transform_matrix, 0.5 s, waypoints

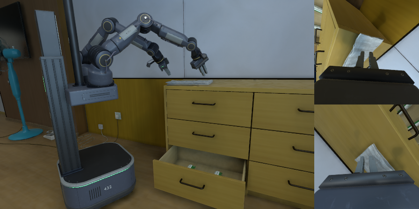R 703 -384 822, 55 1 -83, -82 19 -54, 14. L 565 -164 827, 65 12 -75, 42 76 49, 14. Camera -258 -1247 921, 53 81 -24, 83 -56 -5
right matrix: -0.154 -0.818 0.554 0.703 -0.982 0.190 0.008 -0.384 -0.111 -0.543 -0.832 0.822; gripper: 0.014
left matrix: -0.630 0.418 0.655 0.565 0.633 0.765 0.121 -0.164 -0.450 0.491 -0.746 0.827; gripper: 0.014

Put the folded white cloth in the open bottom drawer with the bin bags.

right matrix: -0.652 -0.640 0.407 0.713 -0.642 0.751 0.152 -0.362 -0.403 -0.162 -0.901 0.831
left matrix: -0.840 -0.120 0.529 0.590 0.006 0.973 0.230 -0.164 -0.542 0.196 -0.817 0.831
